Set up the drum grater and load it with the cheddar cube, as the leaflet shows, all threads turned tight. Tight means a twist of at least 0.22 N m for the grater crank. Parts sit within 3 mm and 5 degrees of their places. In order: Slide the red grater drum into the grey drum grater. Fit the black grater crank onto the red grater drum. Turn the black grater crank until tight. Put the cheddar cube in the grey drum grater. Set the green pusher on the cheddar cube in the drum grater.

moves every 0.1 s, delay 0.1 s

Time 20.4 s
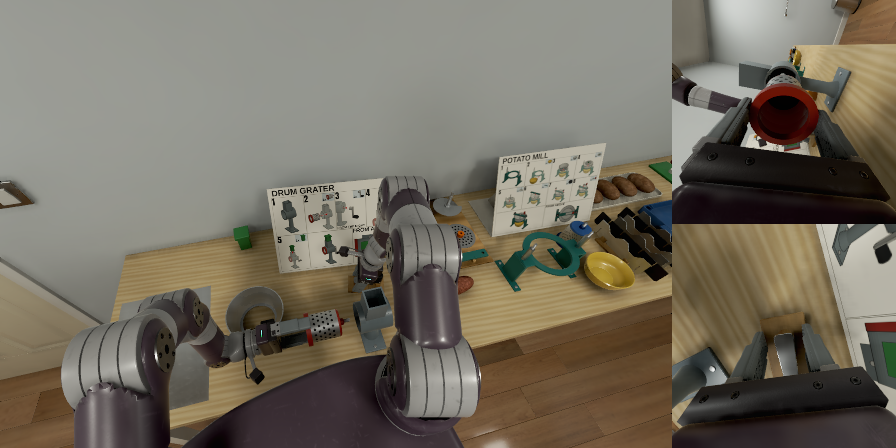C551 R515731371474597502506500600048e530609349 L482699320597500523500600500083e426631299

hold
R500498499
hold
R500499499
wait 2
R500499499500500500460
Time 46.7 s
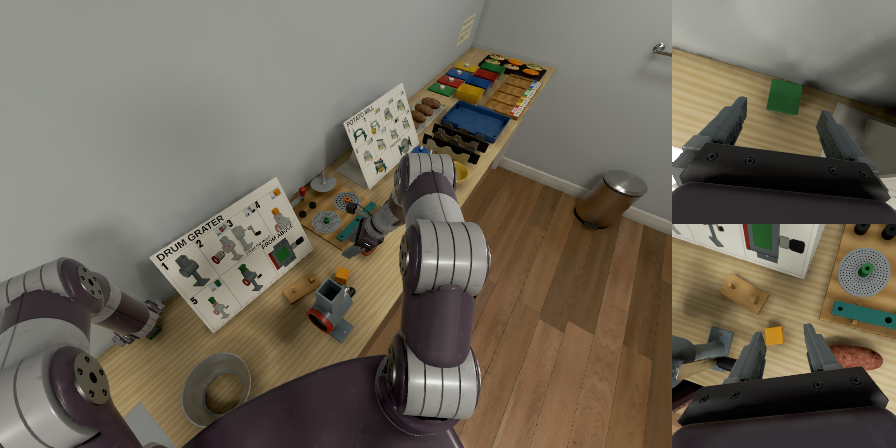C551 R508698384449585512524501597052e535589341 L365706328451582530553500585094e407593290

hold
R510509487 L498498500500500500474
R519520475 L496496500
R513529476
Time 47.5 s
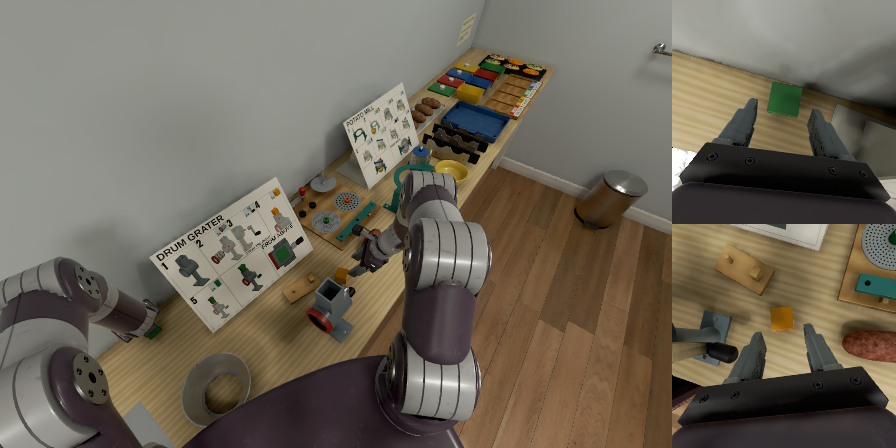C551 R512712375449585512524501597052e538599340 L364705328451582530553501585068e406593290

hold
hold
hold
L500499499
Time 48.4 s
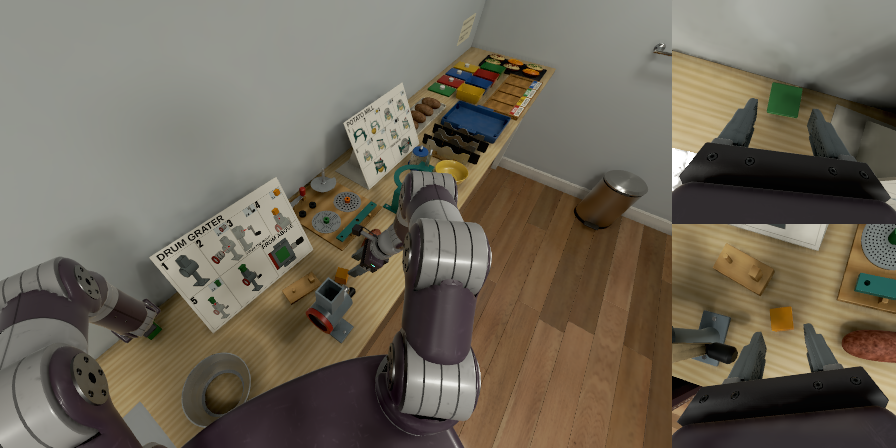C551 R512712375449585512524501597052e538599340 L364705328451582530553501585068e406593290

R490515498500502500500 L491517505500502500500
R486521499500503500500 L487525508501502500500
R485523500501503500500 L485527510501502500500
R486521500501502500500 L486524508
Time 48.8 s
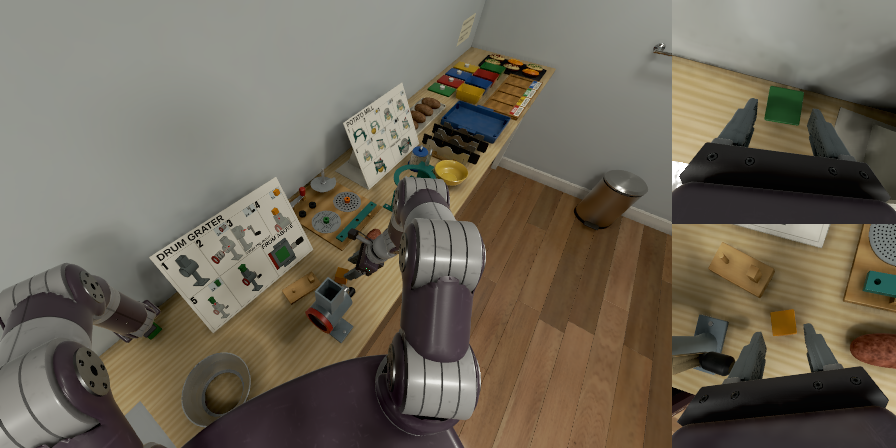C551 R508718375450585513526501597052e535604341 L360712331452582531555500584068e403600291

R490516500 L489518506
R493512500 L492513504
R495508501 L495509502
R498504500 L498505501
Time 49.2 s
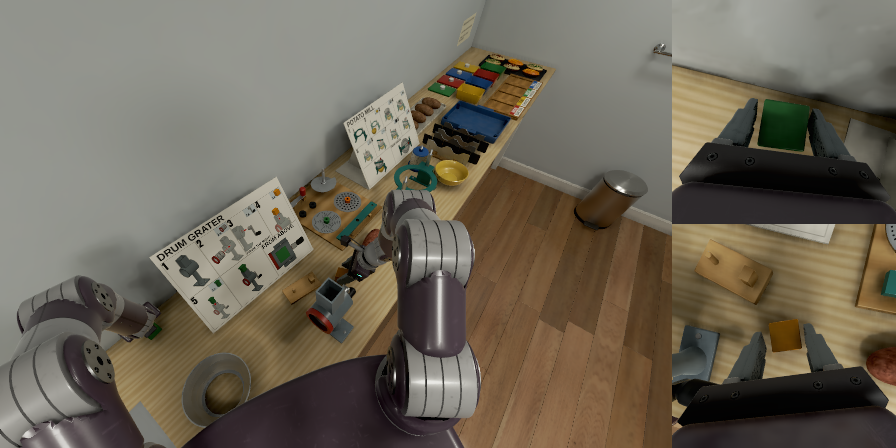C551 R504725376450585514528501596052e532611341 L355721334452582532556500583068e401610292

hold
L500499499
R500499499
hold
hold
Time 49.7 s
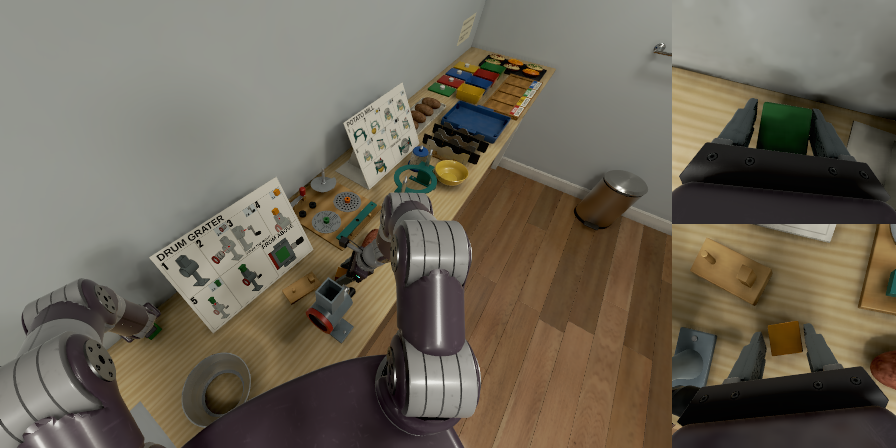C551 R503727376450585514528500596052e531613342 L355722334452582532556500583068e400612292

hold
L500498500
hold
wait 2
R500499499500500500496 L501499499500500500496
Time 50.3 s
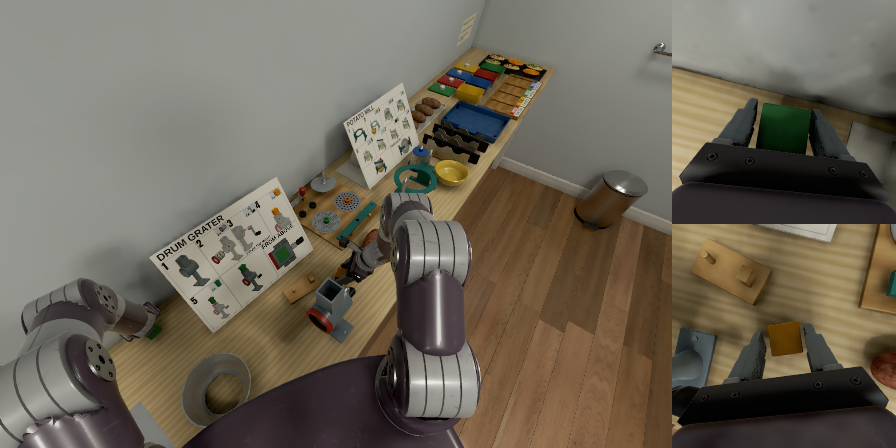C551 R503727376450585514528500596052e531613342 L354722334452582532556500583068e400611292

hold
R500499499500500500496 L500499499500500500496
hold
R501499499500500500496 L500500499500500500496
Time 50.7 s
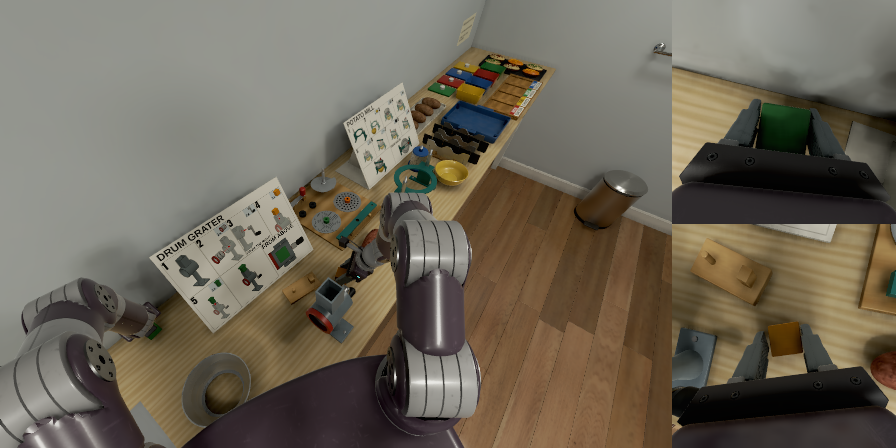C551 R503727376450585514528500596045e531613342 L354722334452582532555500583060e400611292

hold
R500499499500500500496 L501499499500500500496
hold
R500499499500500500496 L500499499500500500496
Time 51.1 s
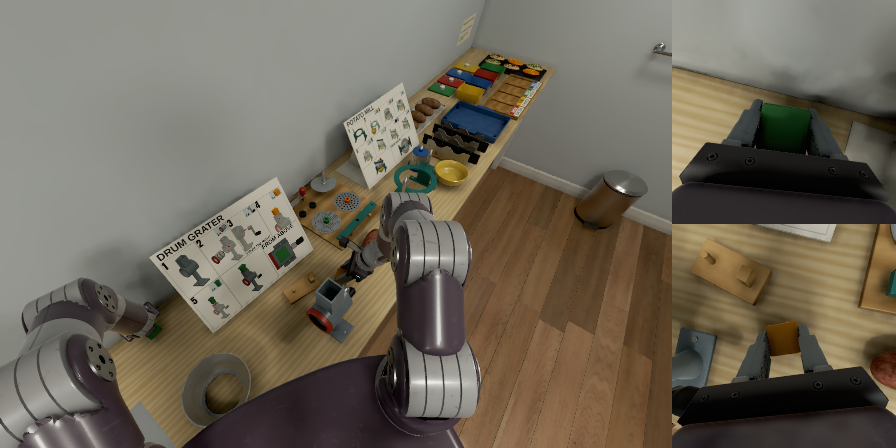C551 R503727376450585514528500596039e531613342 L355722335452582532555500583056e400611293

hold
R501492499 L501492498500501500500
R502479498 L502480497500502501500
R505464496501494501500 L503475496497509503500
R511453494501484502500 L505478496492520508500
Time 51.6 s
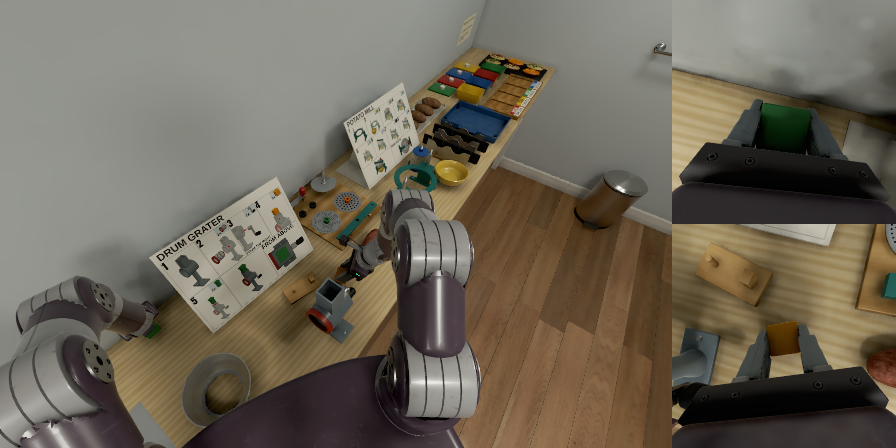C551 R503723376450585514528500596038e532609341 L355718334452582532557501582056e401608291

R517448492501478503500 L505484496488527512500
R521448489501476504500 L506487497487530513500
R522449487501475504500 L506488497487530513500
R521449485501475504500 L506487496488530513500
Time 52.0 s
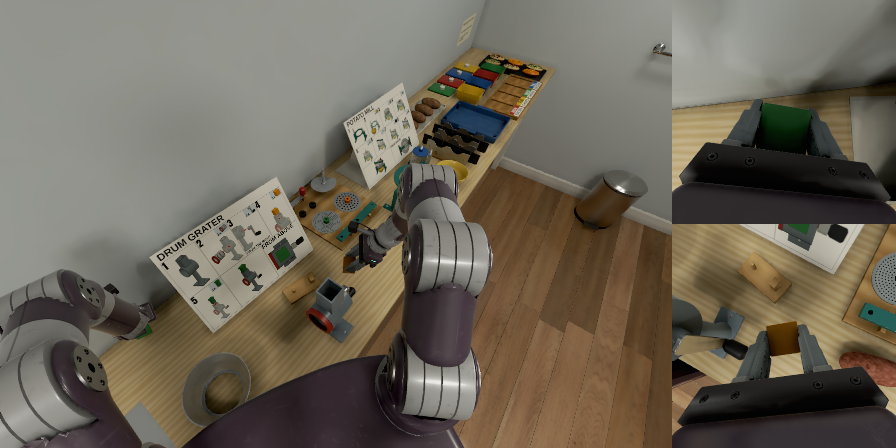C551 R509702373445583502501498600038e538592340 L357711333452580537580522555056e401601290

R515448481501475504500 L506488495488530514500
R506449475501475503500 L507488495488530514500
R496451470501475503500 L507488495488530515500
R486455466500475504500 L507489495488529515500
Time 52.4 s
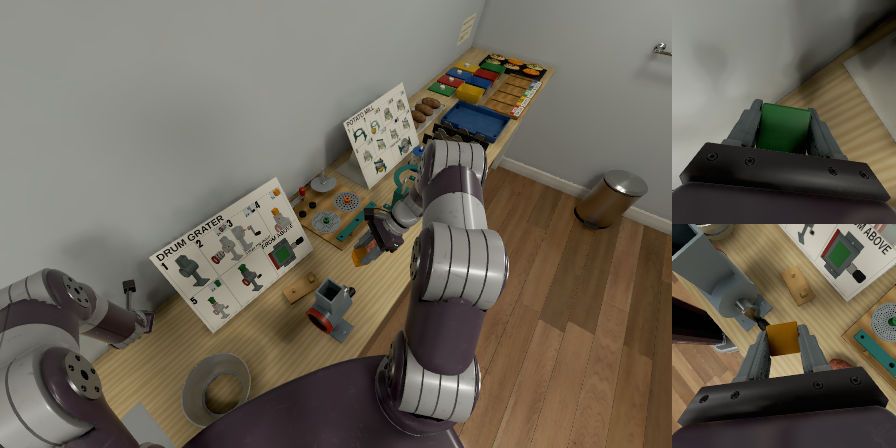C551 R515681365443581484466494594038e541578334 L359706331454577543588547510056e401596287

R479460463500475504500 L507489495488529515500
R474464462501475504500 L507489495488529516500
R474469465501477504500 L508489494488529516500
R478474471500481503500 L509490494488529516500
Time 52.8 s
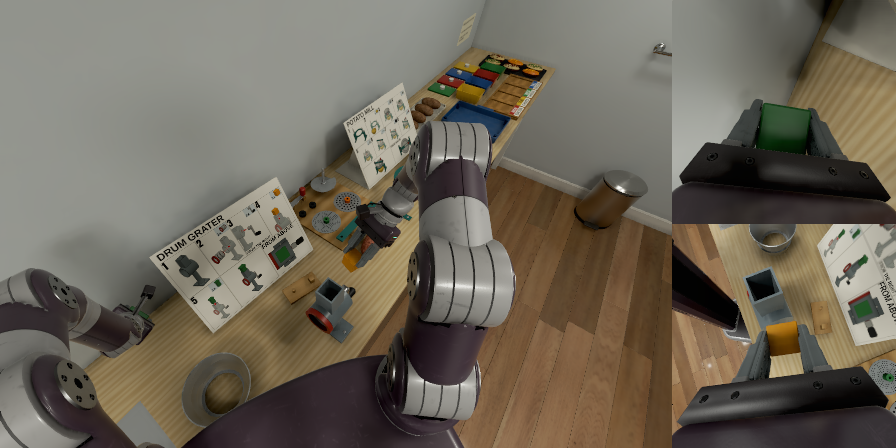C551 R507664351449579466435490576038e534565326 L363701330456575549568563464056e402591285

R485483481500487502500 L509489494489529517500
R494492491 L509489494489529517500
L510490494489528517500
L509490495489528518500
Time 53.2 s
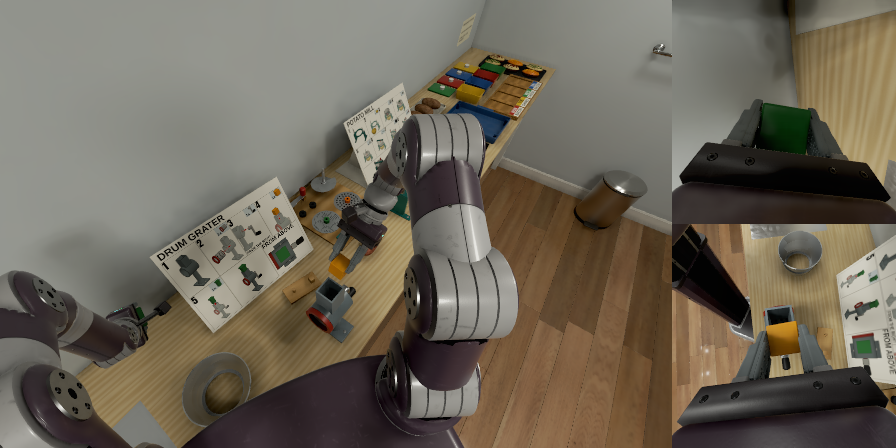C551 R501657343455578457422488561038e529560322 L366697327460574554528566431056e402587282

R501499499 L509489495489528519500
L509490493489529518500
L509490493490529518500
L509490494490528518500
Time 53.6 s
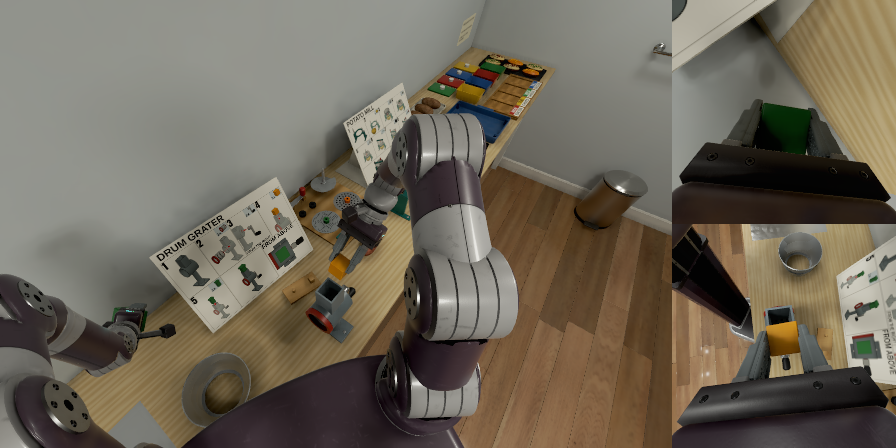C551 R501657343454578457422488562038e529560321 L370693325464573559478554419056e403584278

L509489494491528519500
L510490494491528519500
L510490494491528519500
L510490493491528519500
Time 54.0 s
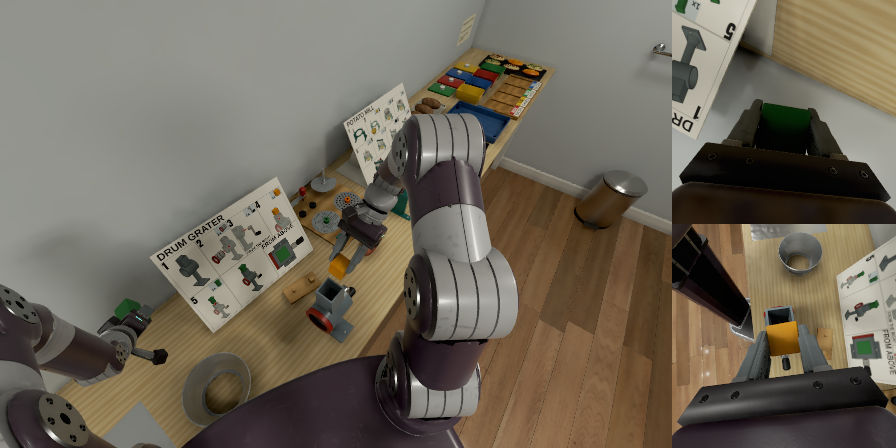C551 R501657343454578457422488562038e529560322 L374689323469572562433531432056e404580274

L509490493491528520500
L509490493492528520500
L509490494492529519500
L510490493492529519500
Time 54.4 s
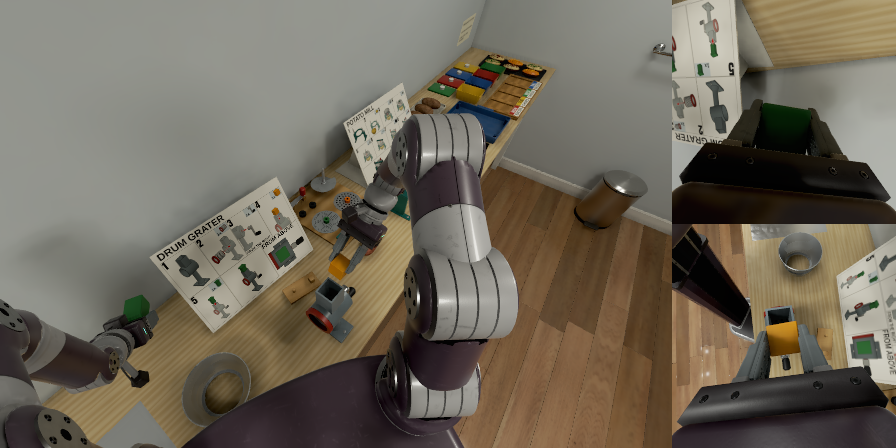C551 R501657343454578457422488562038e529560322 L378685320475572565407499464056e406576270

L510490493493528520500
L510490493493528520500
L510490493493529519500
L510490493494529519500
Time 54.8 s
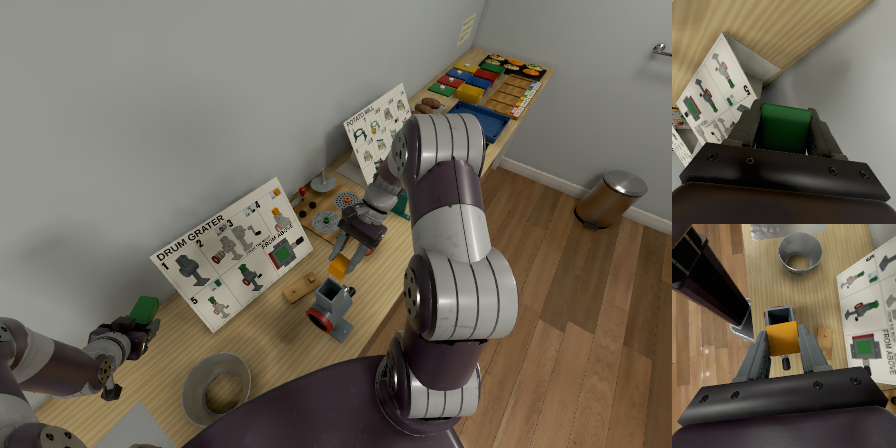C551 R501657343454578457422488562038e529560322 L382681318481573566405469508056e408572266

L509490493495529519500
L510491493495529519500
L510491493495529519500
L509490493495529519500
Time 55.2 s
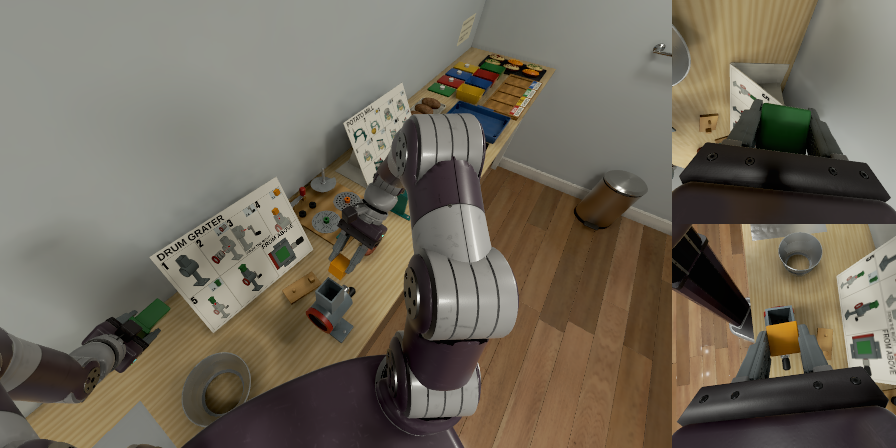C551 R501657343454578457422488562038e529560322 L386677315488575566431447548056e411568262

L509490493495530518500
L510490492496530518500
Re500500499 L510491492497530518500e502490496
L510491492497530517500e502489496
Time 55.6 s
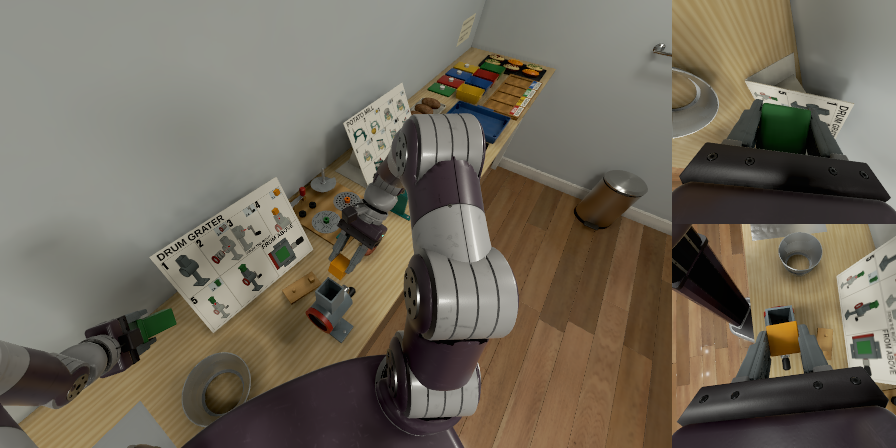C551 R501657343454578457422488562038e529560322 L390673312496577563476438574056e414564259

L510491493497531517500
L510491493498531517500
L510490492498531517500
L509490492499531516500
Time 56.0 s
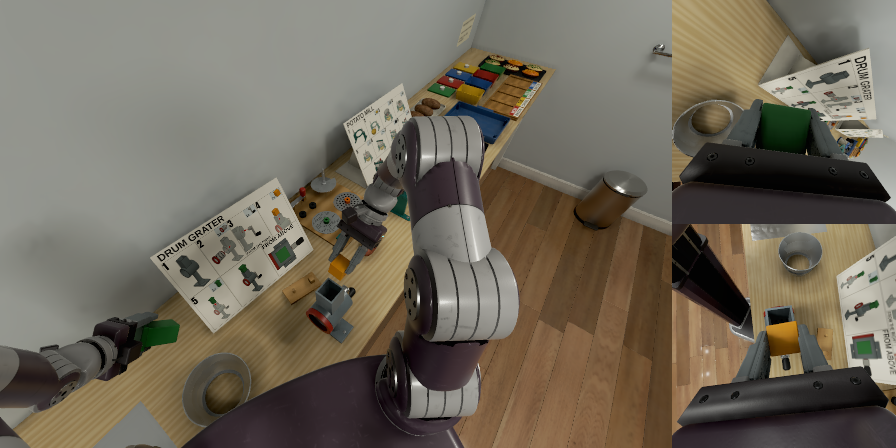C551 R501657343454578457422488562038e529561322 L393670310503580560521441578056e416561257

L509491492499531515500
L510491492499532515500
L510491492499532515500
L510491492500532514500
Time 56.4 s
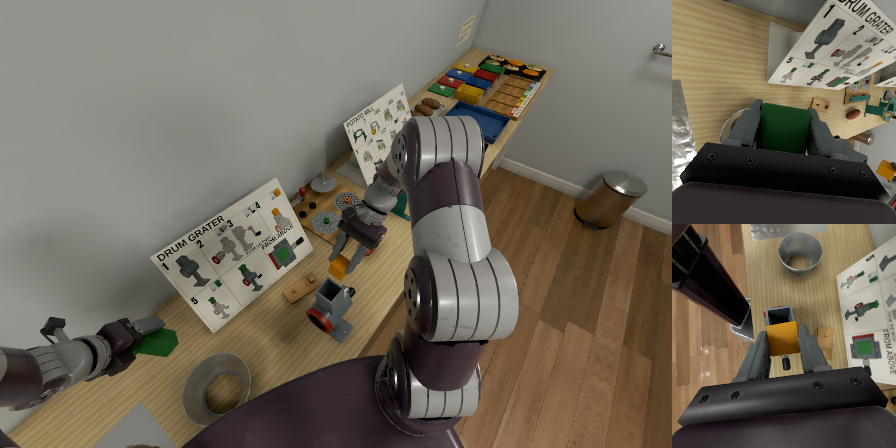C551 R501657343454578457422488562038e528561322 L397666306511583555572455553056e419557255

L509491492500532513500
L509491491500532513500
L509491491501533513500
L509492492501533512500
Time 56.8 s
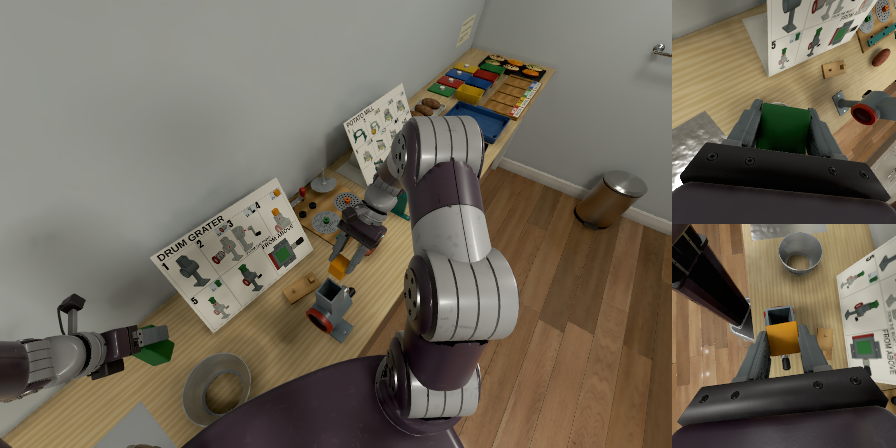C551 R501657343454578457422488562038e528561322 L401662303517586548596474512056e422554253

L508492492501533512500
L508491492502533511500
L507492492502530509500
L506493493501525507500
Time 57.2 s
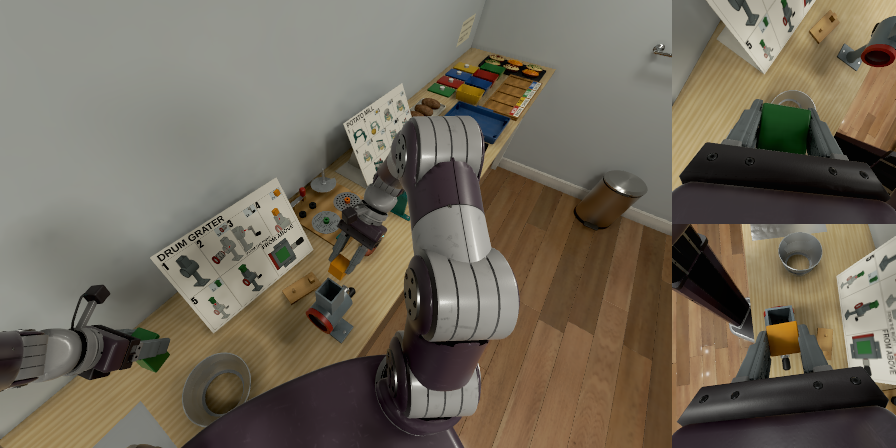C551 R501657343454578457422488562038e528561322 L404659301522589540595491469056e425552251

L504495495500517505500
L502498497500508502500
L501499499
hold
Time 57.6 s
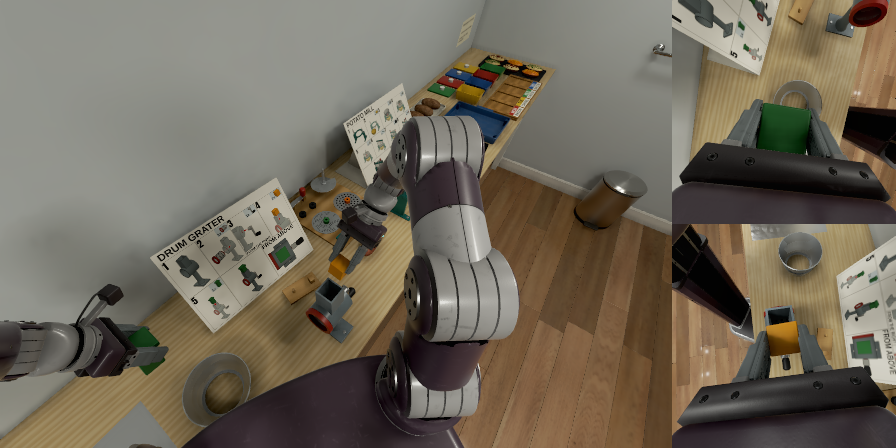C551 R501657343454578457422488562038e528561322 L406657299525591533580500440056e426551251

hold
R494503490
R487507481
R485508477
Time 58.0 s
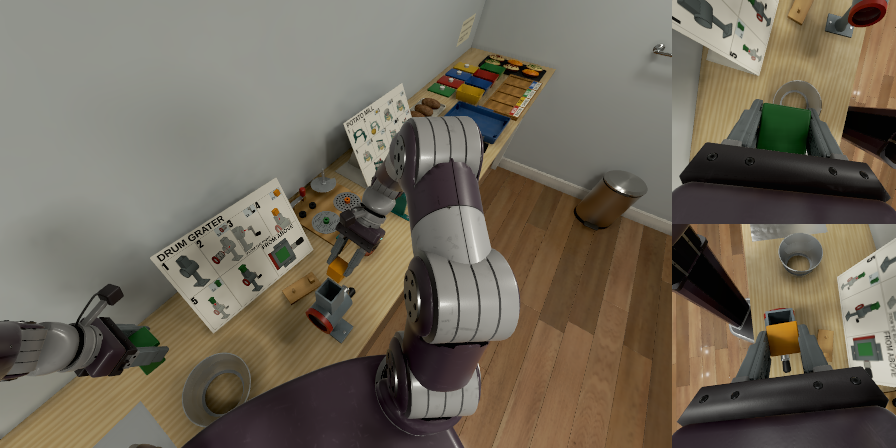C551 R499659340454578457422488562038e528560321 L407657299526591533580500440056e426551251

R486507479
R491508487
R497509495
R501508499
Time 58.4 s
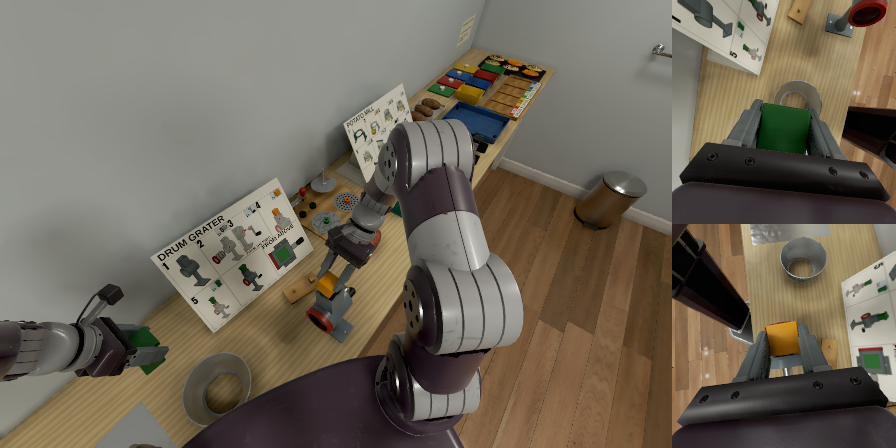C551 R494662334454578457422488562038e525560319 L407657299526591533580500440056e426551251

R502505500
R504503500
R506502500
R504503499500500496500
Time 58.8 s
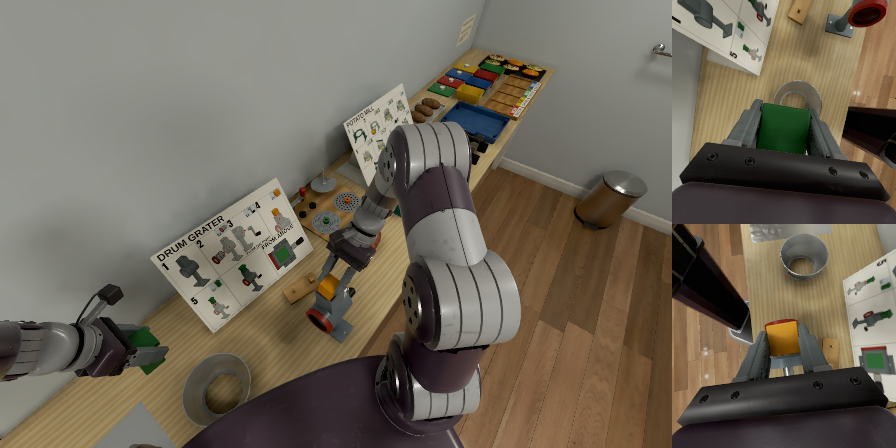C551 R495665334454578457422488562038e525562321 L407657299526591533580500440056e426551251

R499505499501500492500
R496507499502499489500
R496508499502500488500
R497508498
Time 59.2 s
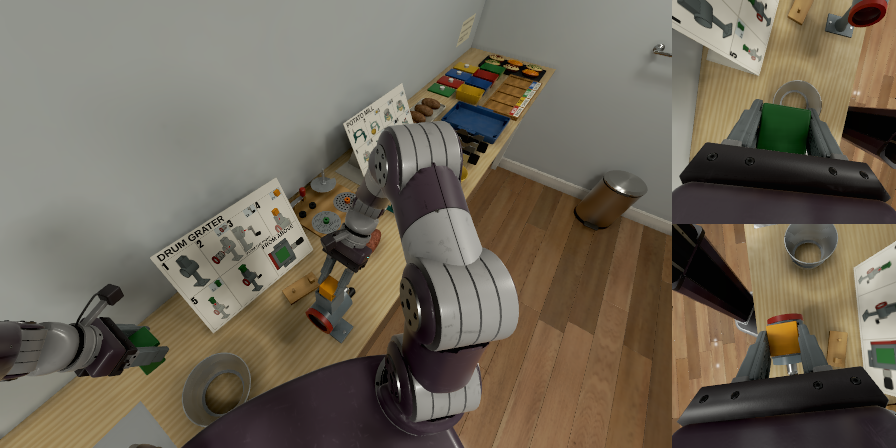C551 R494668334465583458421497561038e522562321 L407657299525591533580500440056e426551251

R499508498501500498500
hold
hold
R501502499499500499500
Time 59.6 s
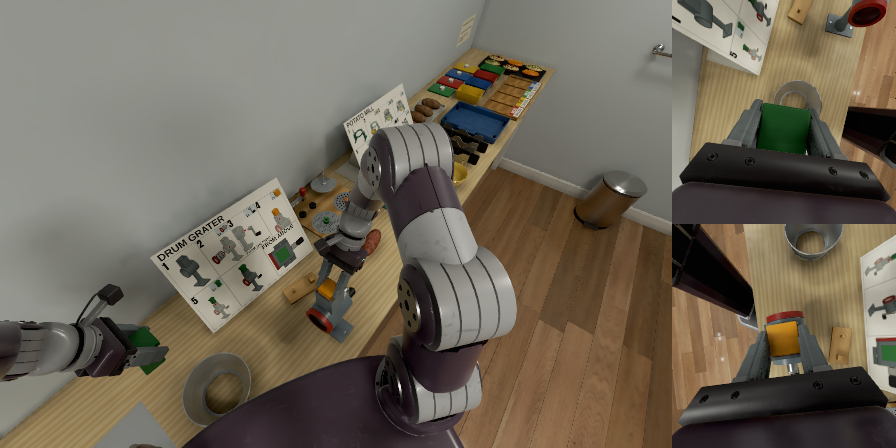C551 R493670334468585459421499561038e520563321 L407657299526591533580500440056e426551251

hold
hold
R501502498499500500518
hold
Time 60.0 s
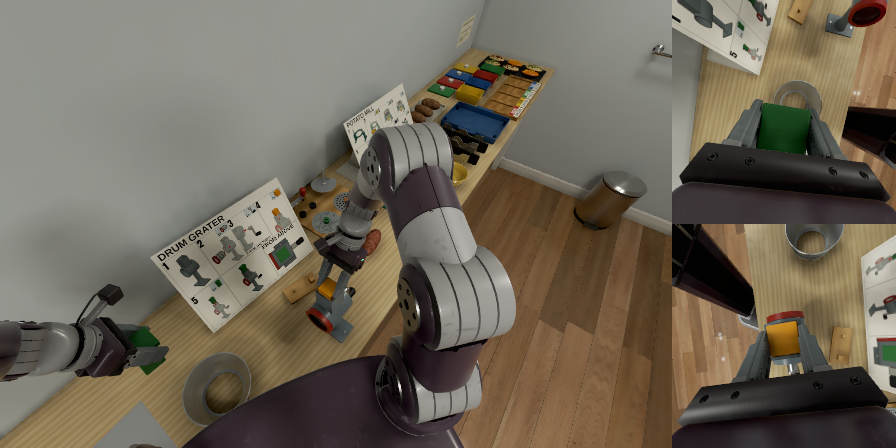C551 R493670334468585459421500561038e520563321 L407657299526591533580500440056e426551251

hold
hold
R503501498 L503499499501501500500
R505490501501503500500e501500499 L513498504501506499500e498497505
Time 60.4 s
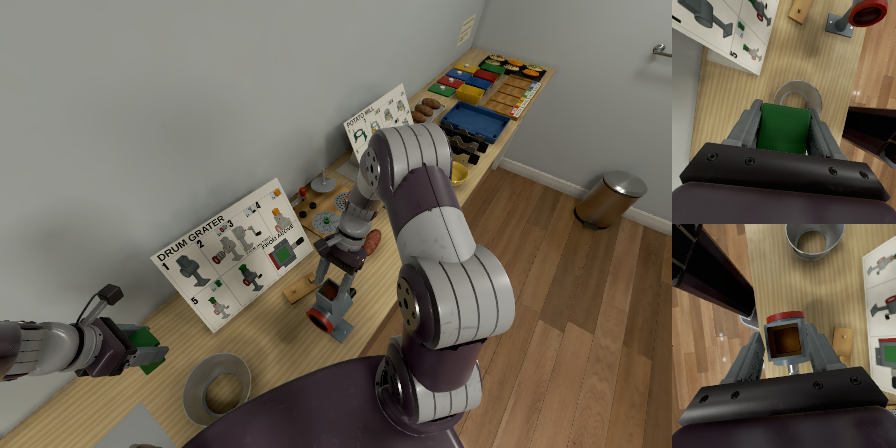C551 R494671334468585458421501561056e520563321 L407657299526591533580500440056e426551251

R508481504501507499500 L524498511501513498500
R511481505501516498500 L535497518503520496500
R513485505501525498500 L543496522504524494500
R515488506501529497500 L546496523504525494500
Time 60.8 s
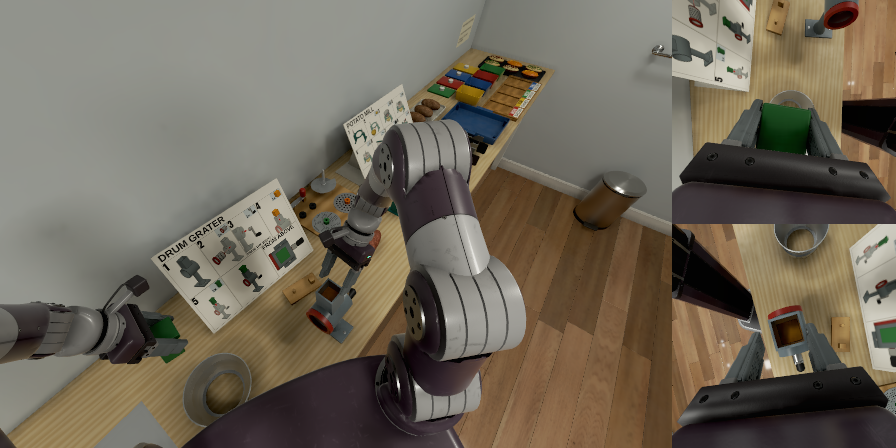C551 R497665336463586465433501574056e523560317 L418657305536589529565498424056e426552255

R516489506501529497500 L546496522504526494500
R517491506501529497500 L545496523504526494500
R517492505501529497500 L545496523504526494500
R518492505501529497500 L544496522504526494500
